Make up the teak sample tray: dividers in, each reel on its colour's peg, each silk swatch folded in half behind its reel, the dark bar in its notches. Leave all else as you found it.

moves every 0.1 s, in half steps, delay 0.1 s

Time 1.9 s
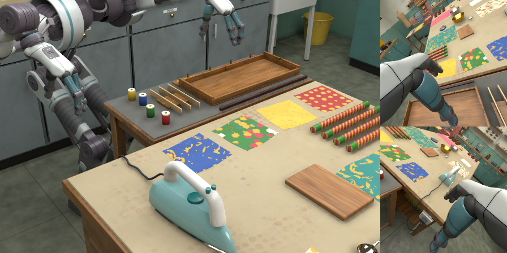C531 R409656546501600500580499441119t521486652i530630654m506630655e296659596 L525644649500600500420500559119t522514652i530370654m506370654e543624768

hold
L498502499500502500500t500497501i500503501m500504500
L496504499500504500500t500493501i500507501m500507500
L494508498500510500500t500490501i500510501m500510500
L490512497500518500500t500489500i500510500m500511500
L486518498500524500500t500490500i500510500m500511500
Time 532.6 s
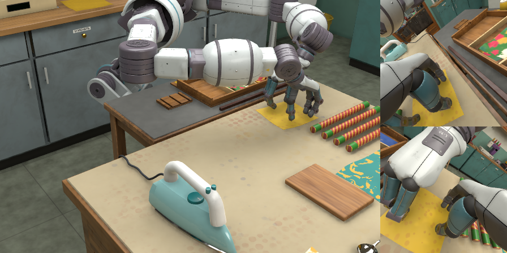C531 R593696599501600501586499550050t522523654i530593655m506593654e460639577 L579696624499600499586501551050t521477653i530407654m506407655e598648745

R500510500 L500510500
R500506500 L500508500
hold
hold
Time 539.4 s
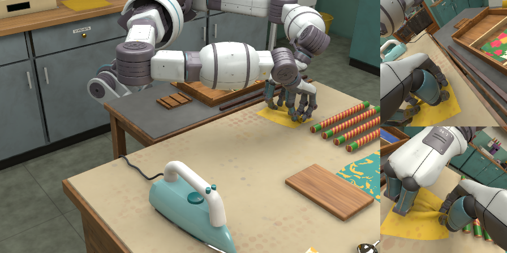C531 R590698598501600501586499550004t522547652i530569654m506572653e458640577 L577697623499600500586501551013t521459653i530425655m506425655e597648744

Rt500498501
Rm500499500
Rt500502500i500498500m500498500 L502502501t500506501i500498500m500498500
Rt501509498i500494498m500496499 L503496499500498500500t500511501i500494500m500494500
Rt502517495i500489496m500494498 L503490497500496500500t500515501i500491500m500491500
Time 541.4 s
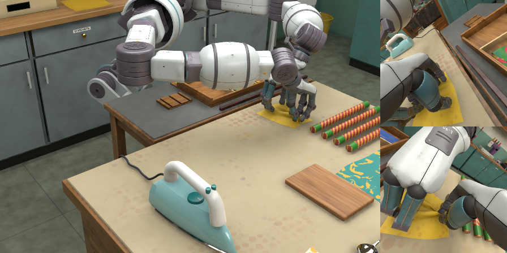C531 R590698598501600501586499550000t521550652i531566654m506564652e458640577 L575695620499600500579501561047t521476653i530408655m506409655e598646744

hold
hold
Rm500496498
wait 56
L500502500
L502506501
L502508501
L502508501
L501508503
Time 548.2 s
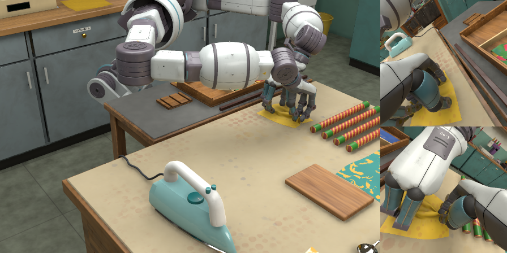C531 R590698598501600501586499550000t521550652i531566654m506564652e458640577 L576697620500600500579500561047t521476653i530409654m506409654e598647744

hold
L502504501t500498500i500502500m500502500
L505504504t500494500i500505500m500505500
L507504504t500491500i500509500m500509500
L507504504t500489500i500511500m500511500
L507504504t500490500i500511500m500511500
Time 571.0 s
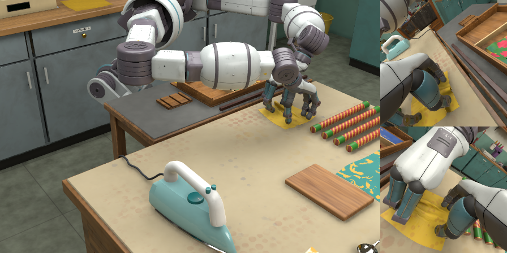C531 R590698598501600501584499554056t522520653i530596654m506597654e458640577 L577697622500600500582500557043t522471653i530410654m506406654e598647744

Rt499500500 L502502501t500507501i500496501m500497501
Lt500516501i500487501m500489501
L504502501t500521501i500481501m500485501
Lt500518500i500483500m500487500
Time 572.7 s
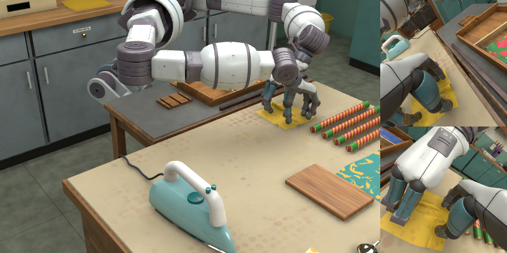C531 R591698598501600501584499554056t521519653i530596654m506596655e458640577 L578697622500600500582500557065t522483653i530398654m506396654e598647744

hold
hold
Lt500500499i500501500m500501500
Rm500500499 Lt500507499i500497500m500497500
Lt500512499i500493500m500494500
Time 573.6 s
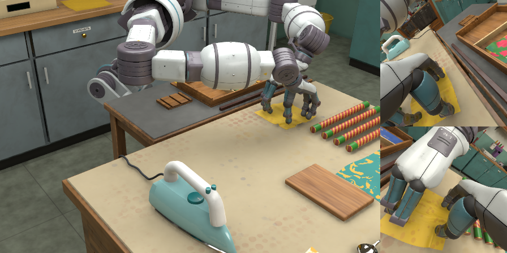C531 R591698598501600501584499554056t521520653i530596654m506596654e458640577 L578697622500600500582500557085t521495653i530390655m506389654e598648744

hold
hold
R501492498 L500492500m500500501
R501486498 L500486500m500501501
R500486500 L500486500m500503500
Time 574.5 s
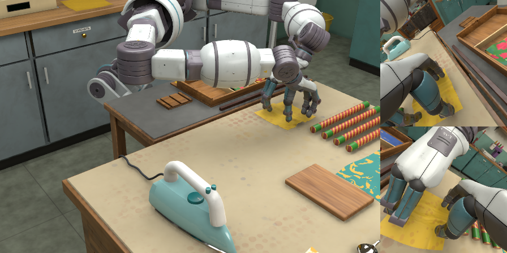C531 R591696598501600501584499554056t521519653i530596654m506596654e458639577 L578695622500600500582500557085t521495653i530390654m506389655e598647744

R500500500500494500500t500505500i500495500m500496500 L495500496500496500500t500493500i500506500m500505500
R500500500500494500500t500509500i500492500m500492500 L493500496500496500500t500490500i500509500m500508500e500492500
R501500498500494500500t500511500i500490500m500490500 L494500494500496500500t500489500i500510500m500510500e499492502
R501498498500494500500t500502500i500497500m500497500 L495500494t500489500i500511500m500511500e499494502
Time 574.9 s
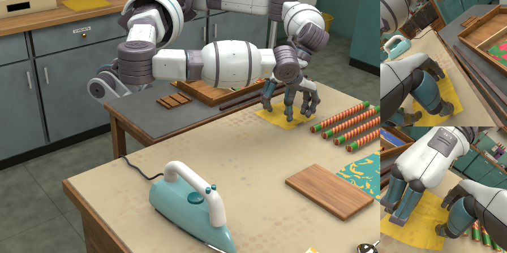C531 R591696598501600501582499557044t521526653i530590654m506590654e459639577 L577695621500600500581500559070t521487653i530397654m506395655e598645744

R500500500500494500500t501505499i500497500m500499500 L495500494500496500500t500490500i500511500m500511500
R500500500500494500500t500499500i500499500m500500501 L495500494500496500500t500491500i500511500m500511500
R498500499500494500500t500503500i500496500m500496500 L493498496500496500500t500492500i500511500m500511500
R498498499500494500500t500503500i500496500m500496500 L493500496500496500500t500492500i500505500m500506500
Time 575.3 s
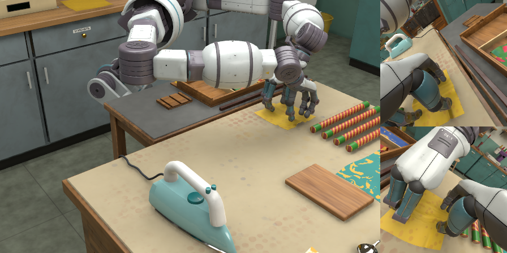C531 R591695598501600501580499560037t521530653i530586654m506587655e460639577 L576695620500600500579500561044t521475653i530411655m506409655e598645744

Rt500504500m500496500 L495500496t500493500i500505500m500506500
R500500500500498500500t500508498i500496499m500498499 L497500497500498500500t500500499m500502500
Rt500499500i500499500m500499500 Lt500493499i500508499m500505499
Rt500499500 Lt500499500i500501500m500502499
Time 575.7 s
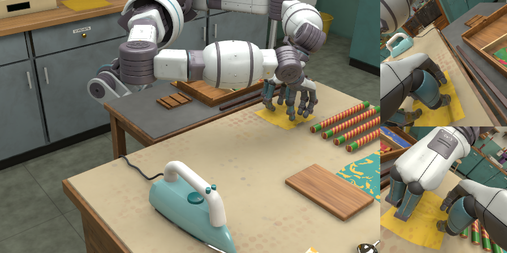C531 R590695598501600501578499562026t522536652i530581654m506583654e460639577 L575695619500600500578500562032t522469653i529417655m506416655e597644744

Rt501506499i500496499m500497500 Lt500498501m500501500
Rt500499500i500501500m500499500 Lt500498500i500501500m500502500
Rt500501500i500499500 Lt501490498i500508498m500504499
Rt499496501i500503501 Lt500500501i500499500m500499500
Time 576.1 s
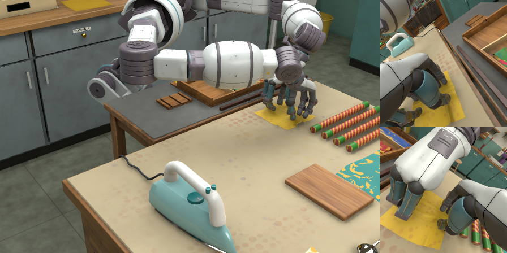C531 R590695598501600501578499562024t522536652i530580654m506581654e460639577 L575695619500600500578500562025t522465653i530420654m506419654e597645744

Lt499503501
Lm500497501
Lt500502500
hold
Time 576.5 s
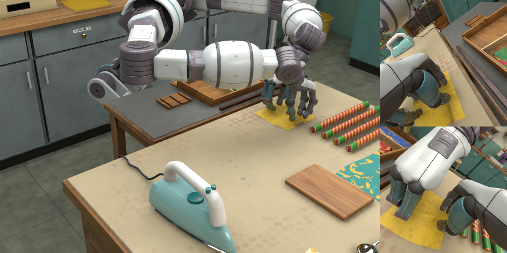C531 R590695598501600501578499562028t521534653i530582655m506582654e460639577 L575695619500600500578500562028t521466653i530418654m506417655e597645744

hold
R500502500 L500504500
R500506500 L500506500
R500510500 L500508500
R500510500 L500508500
R500508500 L500510500
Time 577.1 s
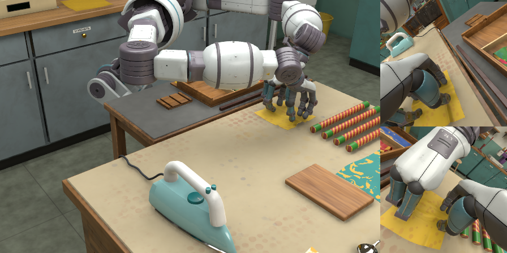C531 R590697598501600501578499562028t521534653i530582655m506582654e460640577 L575696619500600500578500562028t521466653i530418654m506417655e597646744

R500508500 L500508500
hold
L500504500
hold
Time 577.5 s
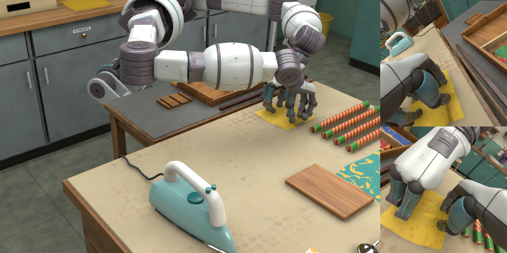C531 R590698598501600501578499562028t521534653i530582655m506582654e460640577 L575697619500600500578500562028t521466653i530418654m506418655e597646744

hold
Lt500501500m500501500
Rt500501500i500499500m500499500 Lt500498500i500501500m500502500
R502502501t500505500i500495500m500496500 L503504503t500495500i500504500m500505500
R504502501 L505504504m500505500
R504502501i500495500m500496500 L507504504t500495500i500504500m500505500
R504502501t500503500i500496500m500496500 L505504504t500496500i500504500m500504500
R502502501t500503500 L503504503t500496499i500503499m500502499
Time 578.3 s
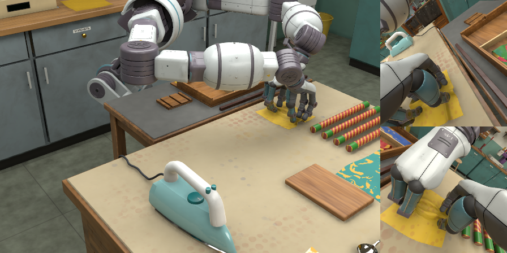C531 R591698598501600501578499562019t521538653i530577655m506577654e461640577 L576697620500600500578500562017t521461653i530422654m506423655e598646745

Ri500498499m500499500 Lt501488496i500508497m500505498
Rt501511497i500492498m500497499 Lt502480493i500513496m500507497
Rt502519494i500487496m500494498 Lt502484495i500510497
Lm500503499
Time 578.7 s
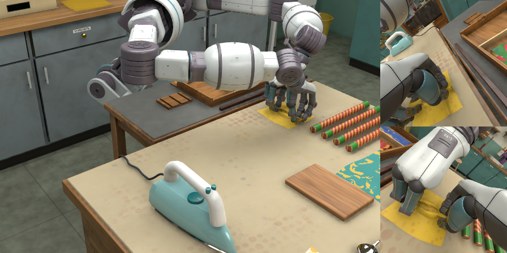C531 R591698598501600501578499562007t522545652i530570653m506574654e461640577 L576697621500600500578500562000t522448649i530431652m506430652e598647745

Rt501508498i500495498 Lt501496499i500504499
Rt500504499i500496499m500499500 Lt501499500i500502500m500499501
Rt500501500i500498500m500501501 Lt500502501i500501500
Rt500499501i500498500 Lt500504502i500499501m500499502
Rt500498501i500499500 Lt500505502i500498501m500499501
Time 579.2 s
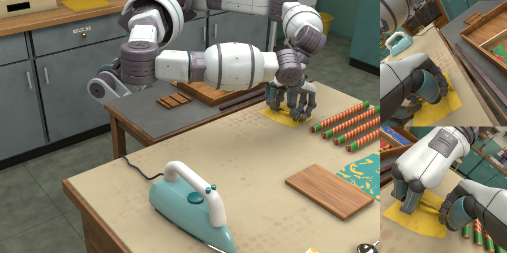C531 R591698599501600501578499562000t522549651i530568653m506570653e461640577 L576697621500600500578500562000t522448650i530431653m506430653e598646745

Rt500497501m500501501 Lt500505502m500499501
Ri500501501
Rt499497501 Lt500503501i500498501
Lt500503501i500498501
Lt500503501i500498501
hold
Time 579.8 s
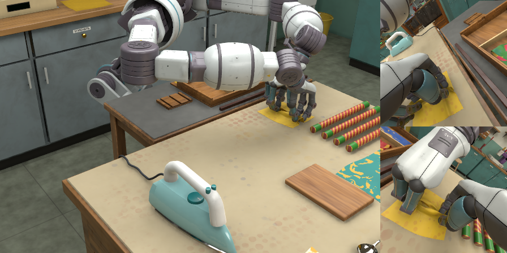C531 R591698599501600501578499562004t521545653i530569654m506571654e461640577 L576697621500600500578500562004t522454652i530429654m506430654e598646745

Rt500499500 Lt500502501
Rt500502500i500499500m500499500 Lt500499500i500501500m500501500
Rt501509498i500494498m500497499 Lt501491497i500505498m500503499
Rt502517495i499489496m500494498 Lt502483494i500511496m500506498
Rt502520492i499487494m500493497 Lt502480492i500512495m500507497
Ri499487495m500494498 Lt502486495
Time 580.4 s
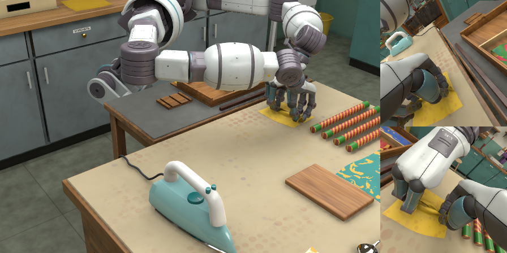C531 R591698598501600501578499562000t522549652i530567654m506567653e461640577 L576697621500600500578500562000t522446650i530433653m506434653e598646745

Ri500486495 Lt502487495
hold
Rt503518493 Lt502487495i499510496
Rt503519493i499486494
Rm500497499
Ri499485494 Li499511496
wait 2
Lm500502500
Lt503487495
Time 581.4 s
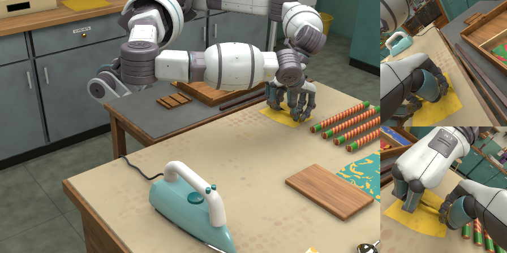C531 R591698599501600501578499562000t521550652i531567654m506564652e461640577 L576697621500600500578500562000t521445650i530433653m506437652e598646745

hold
Lt503486495m501502499
R500500500 L500500500i499512496
R500498500 L500498500m500503499
R500494500 L501494498t503486494m500503499
R500490500 L501490498t503485494i499513495
R500488500 L500486500m500503499
R500486500 L499486502
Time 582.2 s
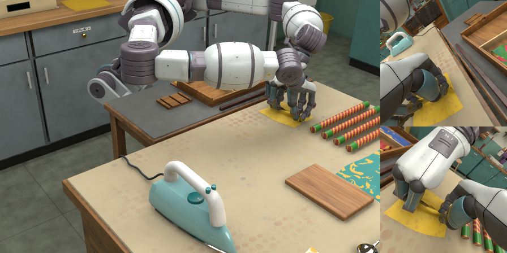C531 R591696599501600501578499562000t521550652i531567654m506564652e461639577 L576696620500600500578500562000t521445651i530433654m506437652e598646745

R500484500 L500486500t503484494
R500484500 L500486500e499488502
R500486500 L500486500i500514494m501503498e499486502
R500488500 L500488500t503484493
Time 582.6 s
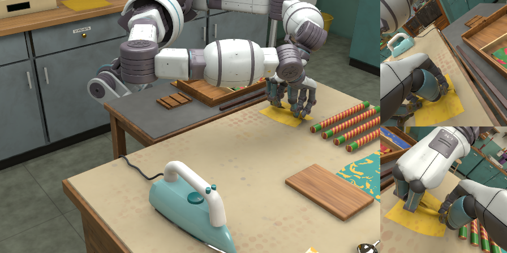C531 R591693599501600501578499562000t521550652i531567654m506564652e461638577 L576693621500600500578500562000t521445651i530433654m506437652e598643745

R500492500 L500492500m501504498
hold
Lt502486494i498512495m500503499
R500500500 Lt501494497i498507497m499500500
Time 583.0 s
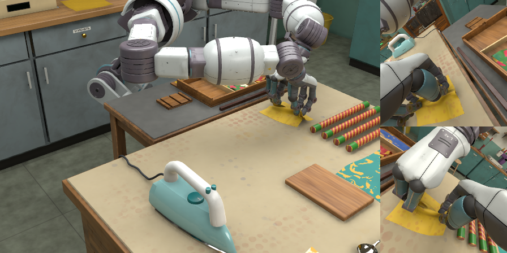C531 R591692599501600501578499562000t521550652i531567654m506564652e461638577 L576691621500600500578500562000t521445651i531433654m506437653e598643745

Lt500501499i499502499m499498501
Lt500505501i500499501m499497502
Lt500504501
hold
Lt501495498i500504498m501501499
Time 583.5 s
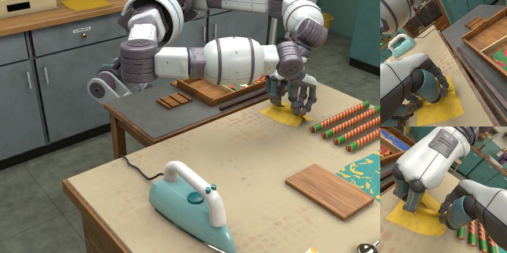C531 R591692599501600501578499562000t521550652i531567654m506564652e461638577 L576691621500600500578500562000t521450652i530432655m505435654e598643745

Lt502486495i500510496m501504498
Lt502480492i499513494m501506496
Lt502486495i499509496m500504498
Lt501495498i499504498m500501499
Lt500503501i500499500m500498501
Lt500505501i500499501m500498501
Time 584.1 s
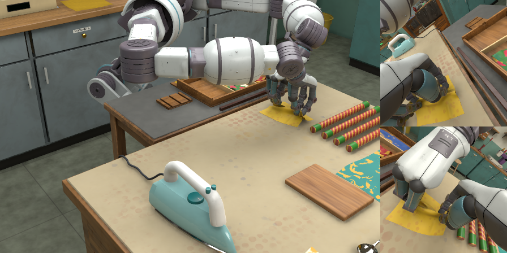C531 R591692599501600501578499562000t521550652i531567654m506564652e461638577 L576691621500600500578500562000t521446651i530433654m506437653e598643745

Li500499501
Lt500502500i500501500
Lt501491497i500507497m500503499
Lt502482494i499512495m500505498
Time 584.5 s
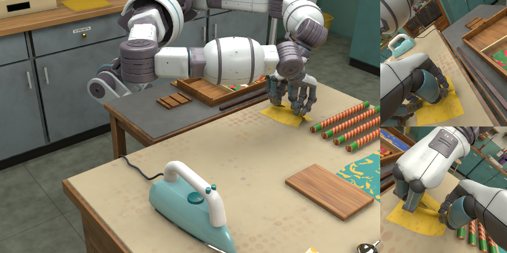C531 R591692599501600501578499562000t521550652i531567654m506564652e461638577 L576691621500600500578500562000t521450651i530433654m506435654e598643745

Lt503482493i499512495m501505497
Lt500508502i500498501m500499501
Lt500506502i500500501
Li500500501
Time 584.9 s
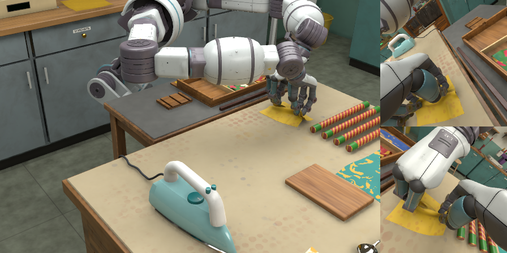C531 R591692599501600501578499562000t521550652i531567654m506564652e461638577 L576691621500600500578500562000t521448651i531434654m506436653e598643745

hold
Li500501500
Lt501499501
hold
Lt501498500
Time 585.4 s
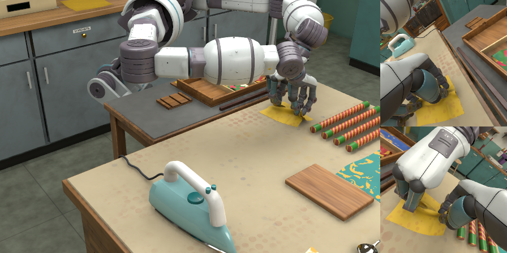C531 R591692599501600501578499562000t521550652i531567654m506564652e461638577 L576691621500600500578500562000t521451653i530434655m506436654e598643745

Lt501496498i499505498m500502499
Lt502487495i499511496m500505498
Lt503481493i499515494m501507497
Lt502489497i499509497m501503499
Lt501498499i500503499m500499500
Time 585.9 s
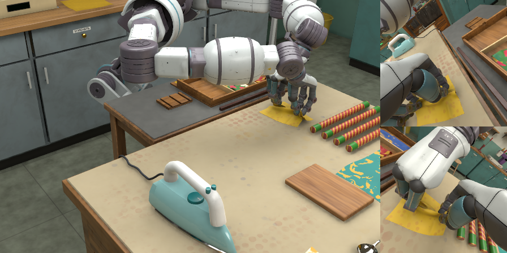C531 R591692599501600501578499562000t521550652i531567654m506564652e461638577 L576691621500600500578500562000t521448652i531436654m506439653e598643745

Lt500502500i500501500m500498501
Li500501500
hold
hold
Li500501499
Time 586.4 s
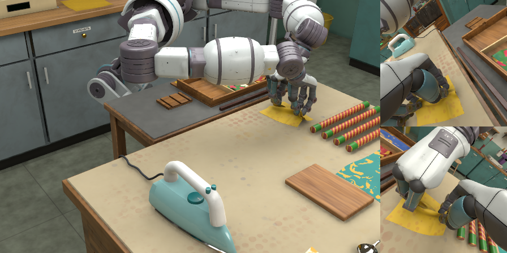C531 R591692599501600501578499562000t521550652i531567654m506564652e461638577 L576691621500600500578500562000t520451652i530436655m506437654e598643745

Lt501498500
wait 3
Li499502500
Lt501498500
Li499503499
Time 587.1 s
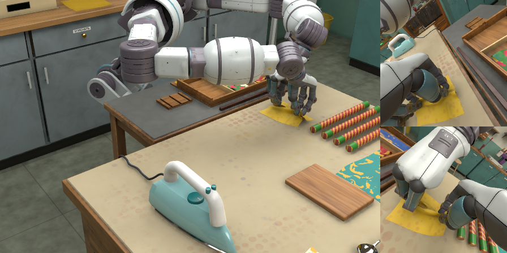C531 R591692599501600501578499562000t521550652i531567654m506564652e461638577 L576691621500600500578500562000t521451653i530435655m506437654e598643745

hold
hold
hold
hold
hold
hold
hold
Lt501498499i500502499
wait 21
L505504504493500508500
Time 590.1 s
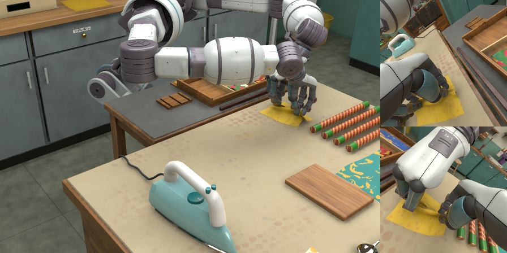C531 R591692599501600501578499562000t521550652i531567654m506564652e461638577 L576691621500600500578500562000t521450653i530436654m506437654e598643745

L510508507488500513500t501503500i501497500m500496500
L512512508489500513500t500512501i501486502m499486501
L507510504493500508500t500519501i500483501m500484500
L502512501t500517500i500482500m500486499
